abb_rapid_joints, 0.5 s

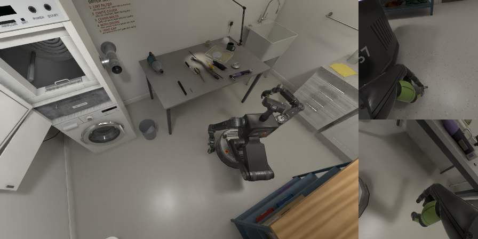R joints 91 66 -63 116 94 -92 19, 401 -259 690, -19 -14 -97, 82 52 -23, 15, tips 15 26 124, 15 69 126, 6 44 75, -10 40 66, -21 39 60. L joints 20 36 -116 56 90 -37 -104, -6 364 48, -17 45 -88, 78 61 17, 0, tips 15 -36 125, 16 -58 126, 7 -43 69, -10 -41 62, -22 -40 56. Torso joints 11. Base. Camera -634 855 1965, 53 -5 -85, -7 -100 1
T_ROB_R: MoveAbsJ [90.7,65.6,-63.3,116.2,94.1,-92.4,19.1], vmax, fine, tool0;
T_ROB_R: g_MoveTo 15.0;
T_ROB_R: Set_thumb [14.5,26.4,124.3];
T_ROB_R: Set_index [14.9,69.1,126.2];
T_ROB_R: Set_middle [6.5,43.7,74.6];
T_ROB_R: Set_ring [-9.9,40.2,66.2];
T_ROB_R: Set_little [-21.1,39.4,59.8];
T_ROB_L: MoveAbsJ [19.9,36.3,-116.1,56.3,90.2,-37.5,-104.1], vmax, fine, tool0;
T_ROB_L: g_MoveTo 0.0;
T_ROB_L: Set_thumb [15.0,-36.3,124.7];
T_ROB_L: Set_index [16.0,-57.9,125.9];
T_ROB_L: Set_middle [6.5,-43.5,69.1];
T_ROB_L: Set_ring [-10.3,-41.2,61.6];
T_ROB_L: Set_little [-21.6,-40.3,55.6];
Set_torso [11.2];
Set_base [0.0,0.0,0.0];

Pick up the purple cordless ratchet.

T_ROB_R: g_MoveTo 15.2;
T_ROB_R: Set_thumb [14.4,25.7,124.3];
T_ROB_R: Set_index [14.7,69.0,126.2];
T_ROB_R: Set_middle [6.4,43.7,74.7];
T_ROB_R: Set_ring [-10.0,40.2,66.1];
T_ROB_R: Set_little [-21.7,39.2,59.2];
T_ROB_L: MoveAbsJ [28.2,45.8,-122.2,77.3,79.0,-38.2,-88.4], vmax, fine, tool0;
T_ROB_L: g_MoveTo 0.3;
T_ROB_L: Set_thumb [15.1,-40.5,123.5];
T_ROB_L: Set_index [16.7,-53.3,124.6];
T_ROB_L: Set_middle [6.5,-43.3,69.5];
T_ROB_L: Set_ring [-10.1,-41.0,61.0];
T_ROB_L: Set_little [-21.3,-40.4,54.8];
Set_base [-0.3,0.1,0.0];
